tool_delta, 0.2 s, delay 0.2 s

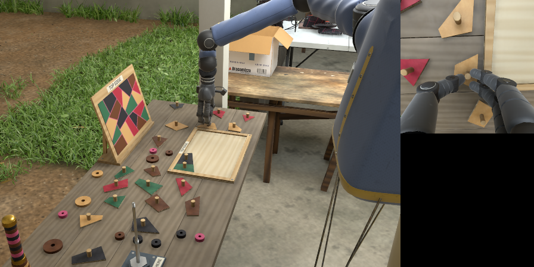R 29 930 1835, 0 100 -1, -36 -1 -93, 9, tips 0 -16 176, 15 15 178, -15 15 178. Base. Camera 966, 0 48 88, 100 0 0

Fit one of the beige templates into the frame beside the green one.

R501503472500500499498t500501500i500499499m500500500 B500500500
